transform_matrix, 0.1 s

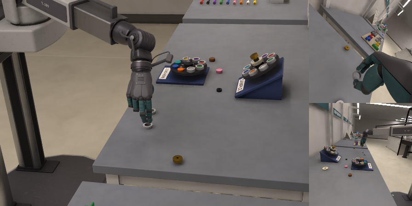R 614 -469 85, -1 0 -100, 13 -99 0, 26, tips 15 26 122, 24 67 123, 6 67 122, -8 30 71, -17 31 63. Base. Camera 969 -1818 831, -21 87 -45, 98 20 -7
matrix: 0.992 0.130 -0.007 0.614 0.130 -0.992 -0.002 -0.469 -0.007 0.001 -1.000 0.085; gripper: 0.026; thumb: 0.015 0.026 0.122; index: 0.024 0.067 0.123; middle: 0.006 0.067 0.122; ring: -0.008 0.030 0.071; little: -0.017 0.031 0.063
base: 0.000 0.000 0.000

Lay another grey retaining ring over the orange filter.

matrix: 0.993 0.121 -0.006 0.618 0.121 -0.993 0.000 -0.406 -0.006 -0.001 -1.000 0.093; gripper: 0.011; thumb: 0.016 0.032 0.120; index: 0.023 0.062 0.122; middle: 0.006 0.065 0.122; ring: -0.008 0.030 0.068; little: -0.016 0.031 0.062
